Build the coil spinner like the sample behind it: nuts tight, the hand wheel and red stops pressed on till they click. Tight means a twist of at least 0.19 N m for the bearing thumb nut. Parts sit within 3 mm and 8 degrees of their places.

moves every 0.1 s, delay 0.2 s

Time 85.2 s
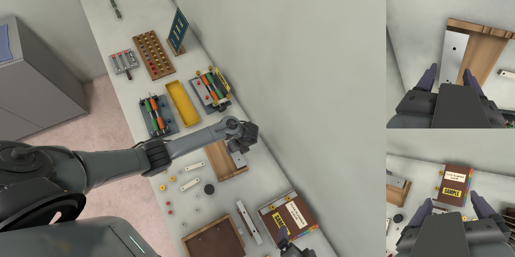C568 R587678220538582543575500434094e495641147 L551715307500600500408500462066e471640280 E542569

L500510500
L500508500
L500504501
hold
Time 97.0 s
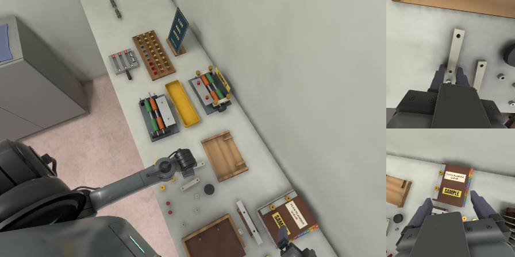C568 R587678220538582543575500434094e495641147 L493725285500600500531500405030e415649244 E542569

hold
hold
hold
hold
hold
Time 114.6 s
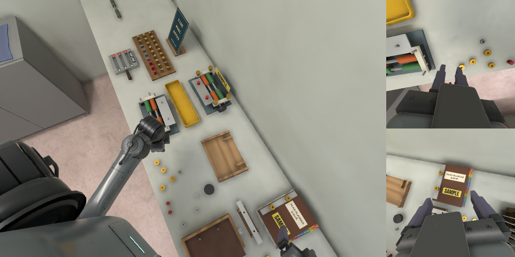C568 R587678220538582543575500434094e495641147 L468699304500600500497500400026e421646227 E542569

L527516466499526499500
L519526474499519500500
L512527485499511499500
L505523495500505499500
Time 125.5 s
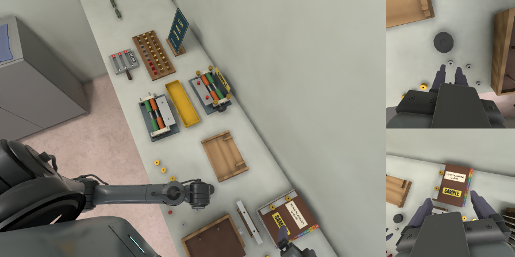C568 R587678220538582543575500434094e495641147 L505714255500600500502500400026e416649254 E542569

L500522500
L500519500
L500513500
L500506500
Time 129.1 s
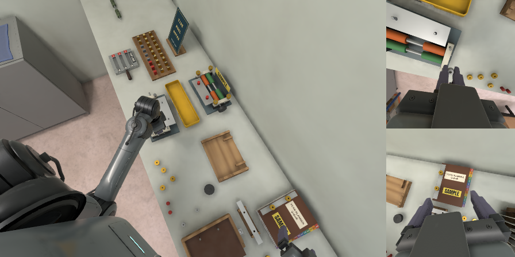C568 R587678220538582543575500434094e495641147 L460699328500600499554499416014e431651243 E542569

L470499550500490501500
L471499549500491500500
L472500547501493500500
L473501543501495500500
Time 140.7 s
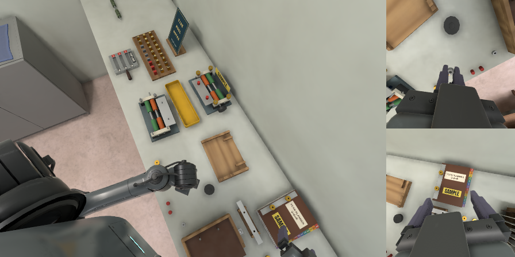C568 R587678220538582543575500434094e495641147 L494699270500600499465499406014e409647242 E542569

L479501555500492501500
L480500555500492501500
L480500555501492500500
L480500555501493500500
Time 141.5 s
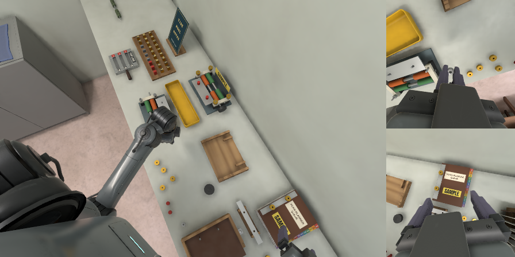C568 R587678220538582543575500434094e495641147 L475699317500600500487500401014e429650238 E542569

L491509527500499501500
L495511515
L498510506
hold
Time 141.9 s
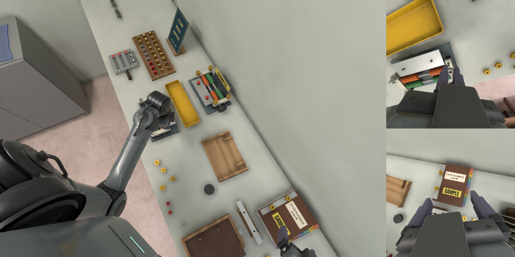C568 R587678220538582543575500434094e495641147 L470702332500600499490499400014e436651248 E542569

hold
L500500500
hold
hold
hold
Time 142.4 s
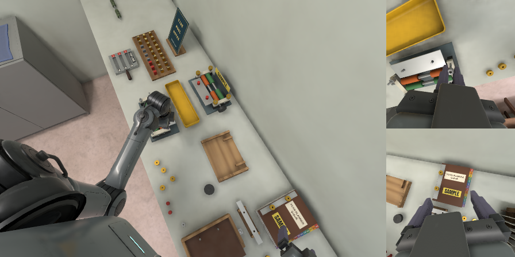C568 R587678220538582543575500434094e495641147 L470704333500600500490500400014e435652249 E542569

L500504500
L500509500
L500514500
L500516500
L500514500
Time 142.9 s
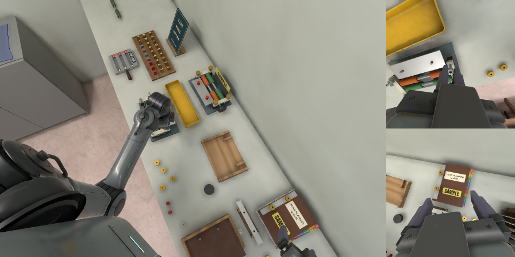C568 R587678220538582543575500434094e495641147 L470706333500600500490500400014e435652250 E542569

L500511500
hold
L500501500
hold
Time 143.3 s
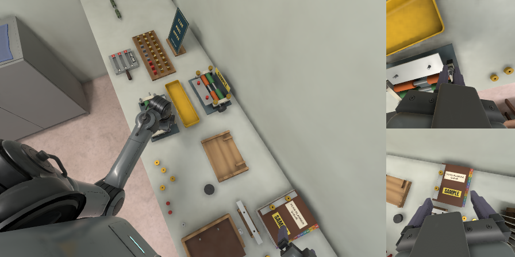C568 R587678220538582543575500434094e495641147 L470712333500600500490500400014e434652250 E542569

hold
L500501500500500500511
hold
hold
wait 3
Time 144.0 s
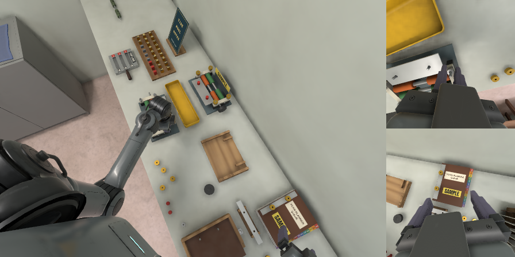C568 R587678220538582543575500434094e495641147 L470712333500600500490500400025e434652250 E542569

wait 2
L500492500
L501483498
L502474490
L504470479500501500500
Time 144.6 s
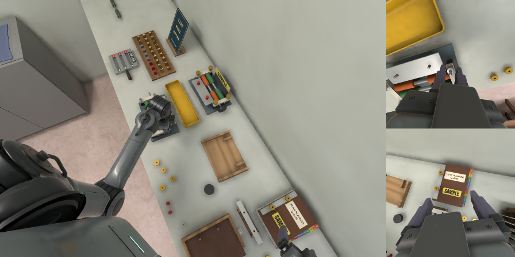C568 R587678220538582543575500434094e495641147 L470710333500600500490500400025e434652250 E542569

L507479463500504500500
L510490450500507500500
L510497442500511500500
L511500441500515500500
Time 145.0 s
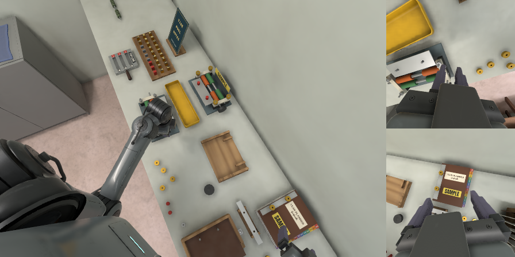C568 R587678220538582543575500434094e495641147 L472700321500600500486500401025e433651242 E542569

L511501441499516500500
L512500441499516500500
L512500440499517500500
L512501441500517499500
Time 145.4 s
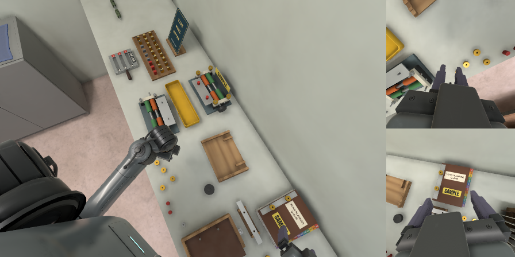C568 R587678220538582543575500434094e495641147 L477699295500600500465500406025e419646229 E542569

L513501441500517499500
L512501440499517500500
L513501440499517500500
L512501440499517500500
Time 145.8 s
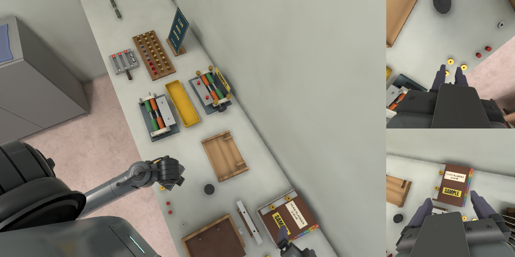C568 R586678220538582543575500434094e495641147 L482699268500600501442501418025e400642234 E542569

L511502441499516500500
L511504442499514500500
L511514449499512500500
L509524459499508500500
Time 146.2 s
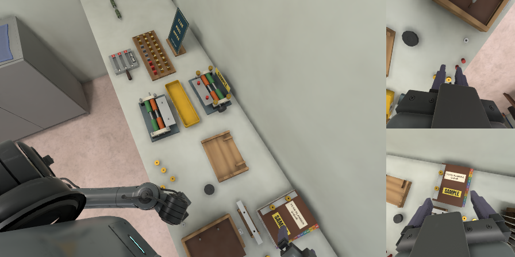C568 R587678220538582543575500434094e495641147 L487699242500600500424500435025e398643251 E542569

L505529475500505500500
L502528489
L501522498
L500514501
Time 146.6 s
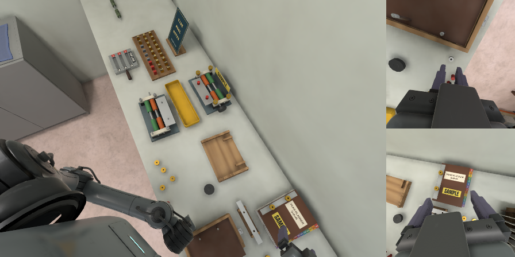C568 R587678220538582543575500434094e495641147 L490709226500600501418500443025e409647261 E542569

L500507501
hold
hold
hold
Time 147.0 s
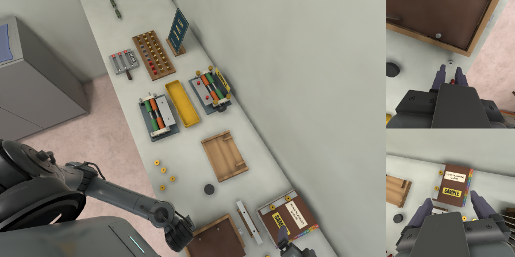C568 R587678220538582543575500434094e495641147 L490714226500600500418500443025e412648265 E542569

L500506500
L500513500
L500520500
L500523500
L500519501
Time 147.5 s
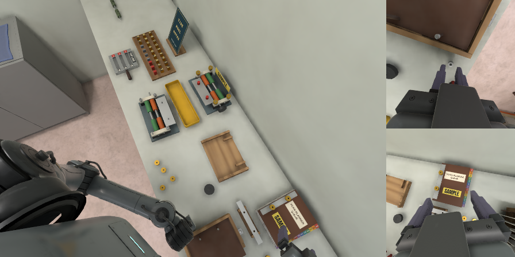C568 R587678220538582543575500434094e495641147 L491717226500600500418500443025e413648267 E542569

L500512500
L500506500
hold
hold
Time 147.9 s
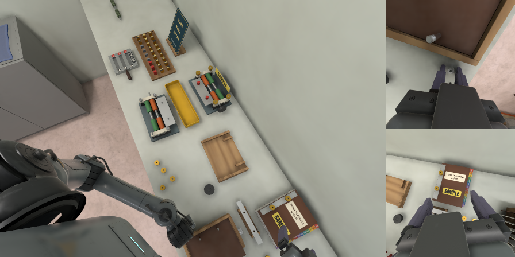C568 R587678220538582543575500434094e495641147 L491725226500600500418500443025e417648271 E542569

hold
L500500500500500500474
hold
hold
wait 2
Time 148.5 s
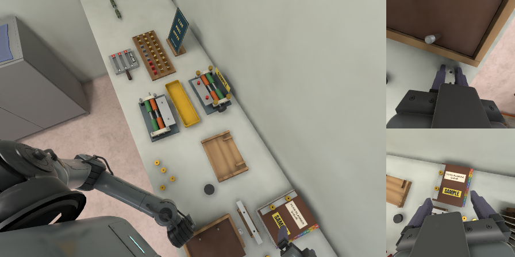C568 R587678220538582543575500434094e495641147 L491726227500600500418500443023e417648271 E542569

hold
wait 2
L500492499
L500482499
L499467500
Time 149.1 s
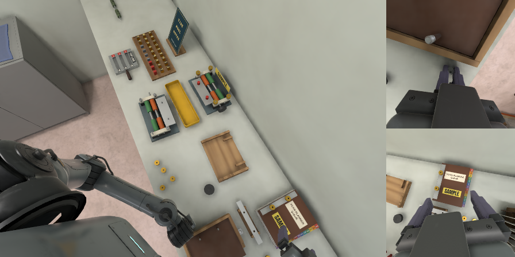C568 R587678220538582543575500434094e495641147 L491725227500600500418500443014e417648271 E542569

L498455504500498500500
L495453514500493500500
L490459527500487500500
L484473542500479500500
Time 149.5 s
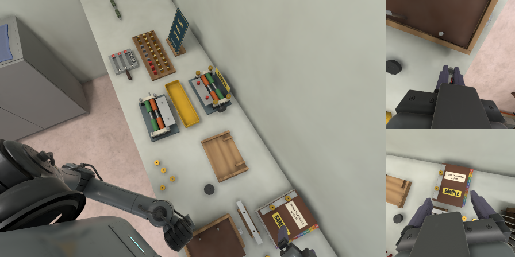C568 R587678220538582543575500434094e495641147 L490709228500600499419500441014e410647264 E542569

L480487551501471501500
L479496556501467501500
L480499557501464500500
L479500557501463500500
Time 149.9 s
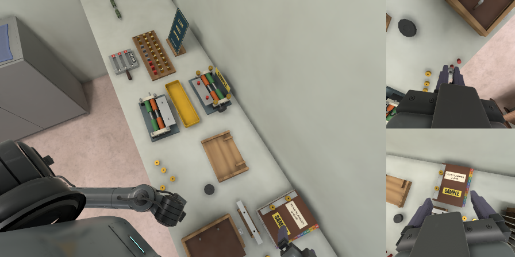C568 R586678220538582543575500434094e495641147 L483699246500600499445499417014e395642252 E542569

L479500557501464500500
L479500558501464500500
L478500559501463500500
L478501558501463501500
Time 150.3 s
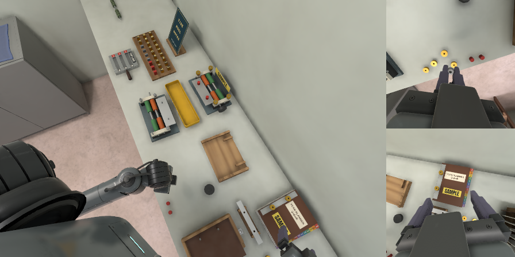C568 R587678220538582543575500434094e495641147 L473699271500600499496499400014e392637232 E542569

L478501557501463501500
L478500558501464500500
L479500557501466500500
L480500556501472501500
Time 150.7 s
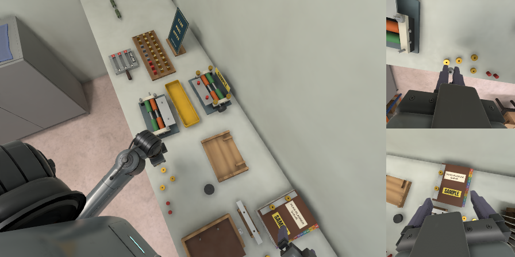C568 R587678220538582543575500434094e495641147 L463699296500600499549499413014e411641220 E542569

L481501553500480501500
L485504543500488500500
L490508530501494500500
L494510516
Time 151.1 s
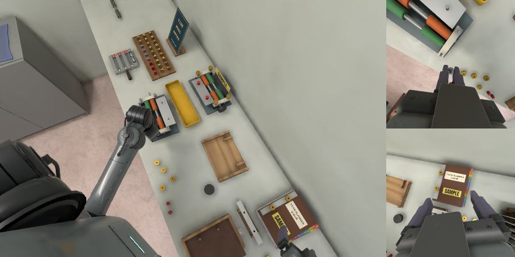C568 R587678220538582543575500434094e495641147 L454700319500600499578500437014e425648232 E542569

L498510506
L500507502
hold
L500500500
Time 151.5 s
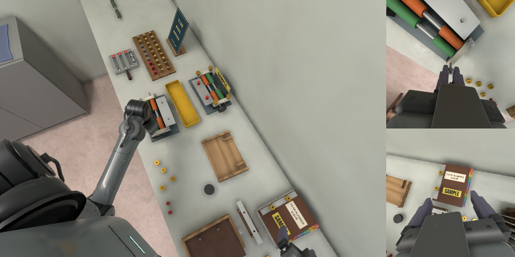C568 R587678220538582543575500434094e495641147 L452704325500600500580500439014e429650238 E542569

hold
hold
L500504500
L500509500
L500514500
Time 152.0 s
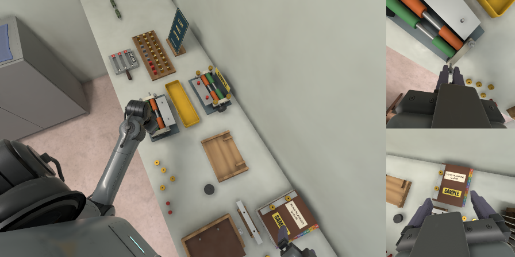C568 R587678220538582543575500434094e495641147 L452704325500600500579500439014e429650238 E542569

L500516500
L500514500
L500510499
L500505499
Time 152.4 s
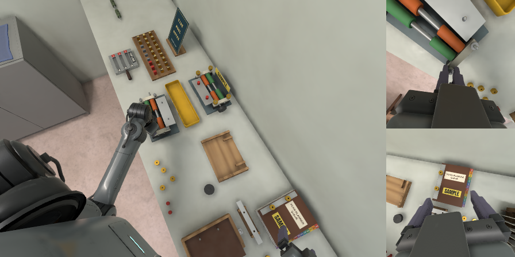C568 R587678220538582543575500434094e495641147 L452710325500600500580500439014e430650238 E542569

L500502500
hold
hold
L500501500500500500512
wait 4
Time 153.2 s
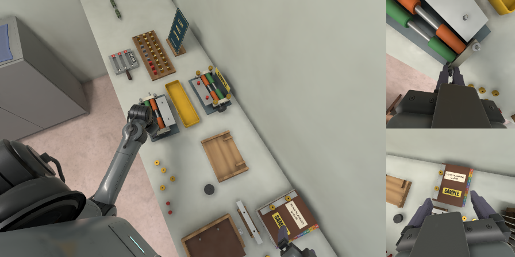C568 R587678220538582543575500434094e495641147 L452712325500600500579500439014e430650238 E542569

hold
hold
hold
L500493500500500500510
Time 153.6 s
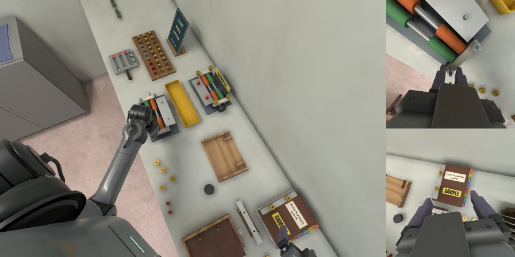C568 R587678220538582543575500434094e495641147 L452712325500600500579500439026e430650238 E542569

L500485499
L501476493500498500500
L503471485500495500500
L505477471500486500500
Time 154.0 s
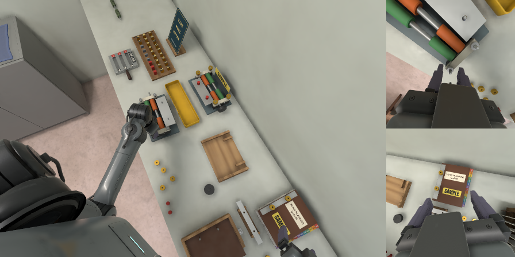C568 R587678220538582543575500434094e495641147 L452709325500600500579500439036e430650237 E542569

L506488459499477500500
L507498450499470500500
L508505449500467500500
L507516458500470500500
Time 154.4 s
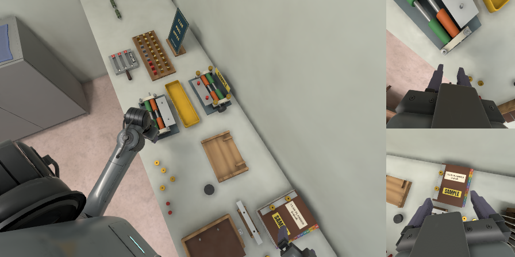C568 R587678220538582543575500434094e495641147 L454700313500600500590500457036e422647229 E542569

L505524470500475499500
L504526482500484499500
L503523491500492500500
L501517498
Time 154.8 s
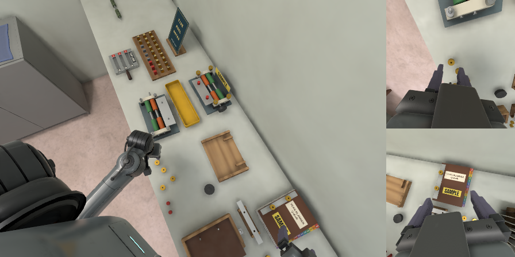C568 R587678220538582543575500434094e495641147 L457706295500600500600500500036e410640219 E542569

L500511501
L500506500
hold
hold
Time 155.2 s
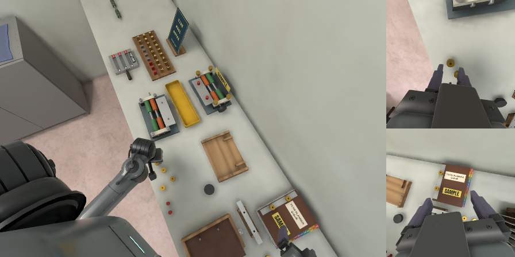C568 R587678220538582543575500434094e495641147 L457714293500600500600500508036e413640217 E542569

hold
hold
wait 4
Le498499498
L500504500
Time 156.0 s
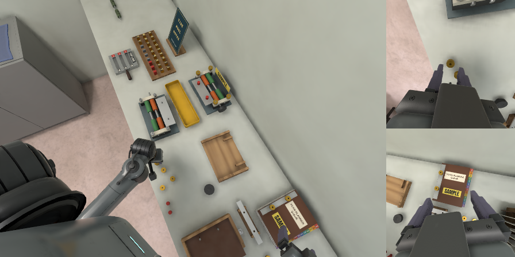C568 R587678220538582543575500434094e495641147 L457714293500600500600500507036e414640217 E542569

L499509500e502500499
L501516500e505501500
L501521500e506503501
L500521500e506503502
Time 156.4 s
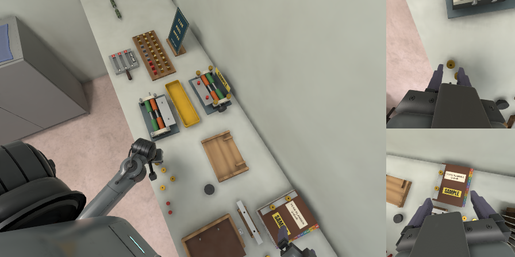C568 R587678220538582543575500434094e495641147 L457716293500600500600500507036e413640217 E542569

L500516500e505502502
L500509500e503501501
Le501501500
hold
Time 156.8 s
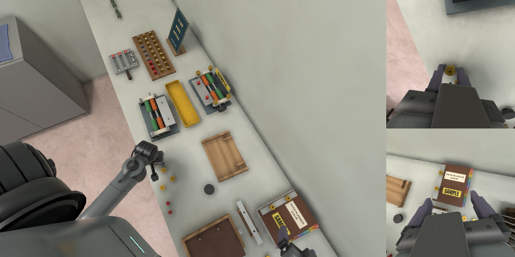C568 R587678220538582543575500434094e495641147 L458725293500600500600500507036e416641218 E542569

hold
L500500500
L500500500500500500464
hold
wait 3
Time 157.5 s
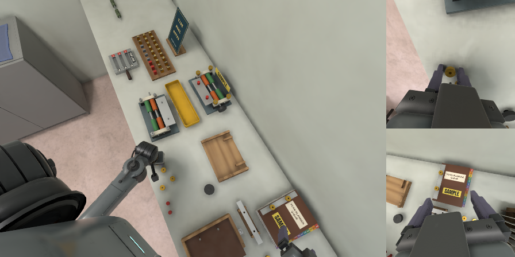C568 R587678220538582543575500434094e496641147 L457725292500600500600500507036e416641217 E542569

hold
hold
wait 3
L500493500
L500483501
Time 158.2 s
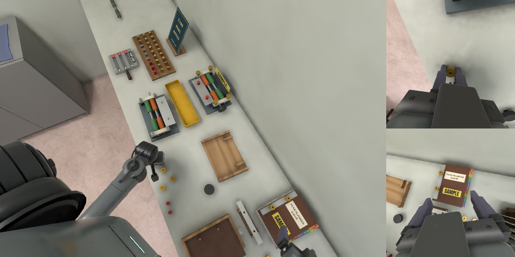C568 R587678220538582543575500434094e496641147 L458725292500600500600500507023e416641217 E542569

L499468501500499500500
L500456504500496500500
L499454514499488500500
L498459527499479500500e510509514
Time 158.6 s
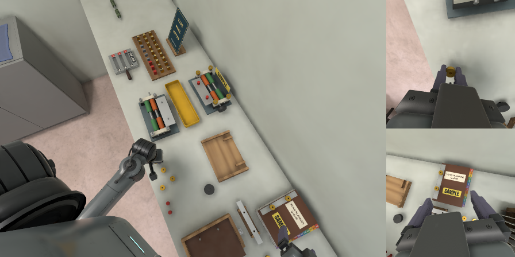C568 R587678220538582543575500434094e495641147 L457715293500600501600500509023e414640217 E542569

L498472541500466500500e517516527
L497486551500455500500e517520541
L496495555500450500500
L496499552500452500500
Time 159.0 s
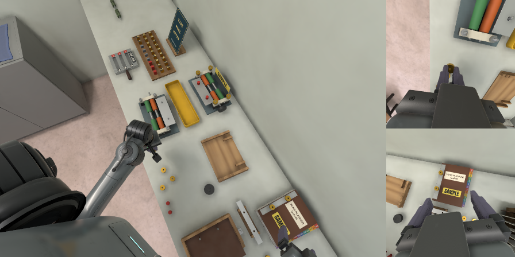C568 R587678220538582543575500434094e495641147 L456700307500600500588500548006e416643223 E542569

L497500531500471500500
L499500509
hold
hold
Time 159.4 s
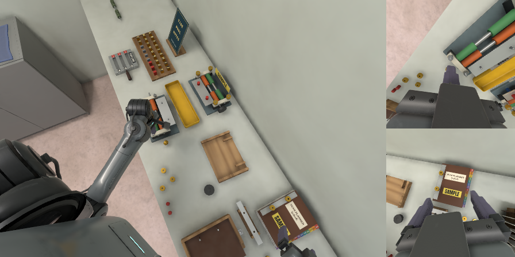C568 R587678220538582543575500434094e495641146 L455699324501600500550500587000e423650241 E542569

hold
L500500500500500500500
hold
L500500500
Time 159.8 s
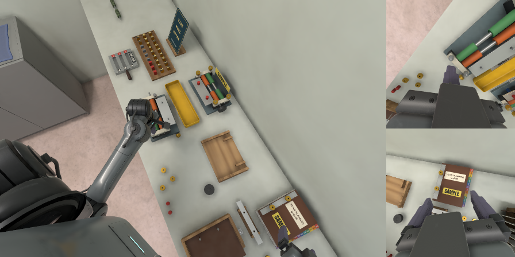C568 R587678220538582543575500434094e495641147 L455699324500600500550500587000e422650241 E542569

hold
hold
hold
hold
